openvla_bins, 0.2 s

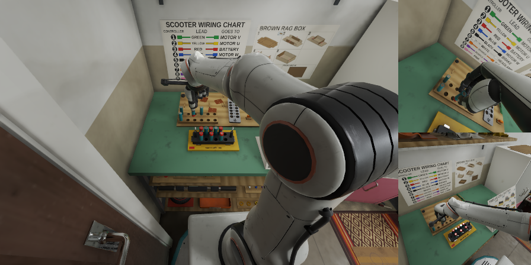R -29 -129 776, 0 66 75, 0 -75 66, 7, tips 22 54 176, 34 82 177, 8 82 177, -14 58 81, -31 59 73. Base. Camera 635, 0 -66 -75

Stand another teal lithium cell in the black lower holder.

159 138 111 128 128 128 0 128 127 128 128 128 128 128 128 128 128 129 128 128 128 128 128 128 128
